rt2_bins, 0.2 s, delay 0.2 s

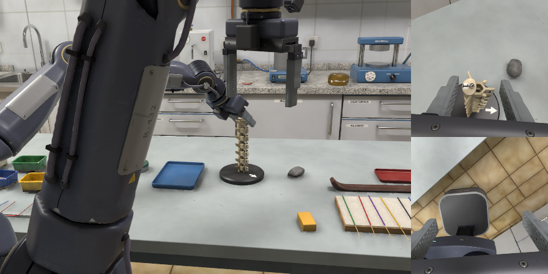R 443 -184 365, 0 0 -100, 0 -100 0, 110. L 801 121 183, 73 -7 -68, -11 -99 0, 53. Camera -86 -553 506, 69 65 -32, 68 -74 -3

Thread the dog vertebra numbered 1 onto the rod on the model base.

0 128 128 128 128 128 128 0 112 130 136 128 128 128 132
